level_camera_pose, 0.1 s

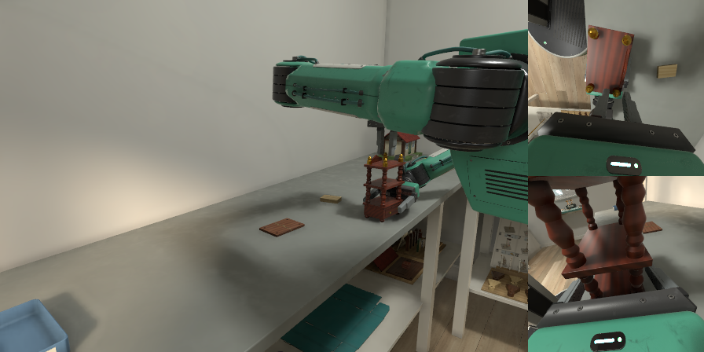R 355 333 985, -73 26 -64, -66 0 75, 105. L 372 178 1035, 0 100 0, -66 0 75, 26. Base. Camera 371, -1 23 97, 100 3 0
R589583496427526436434500575105 L593544509500600500434500575026 B500500500

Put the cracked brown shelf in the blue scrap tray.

R589582496 L592540509
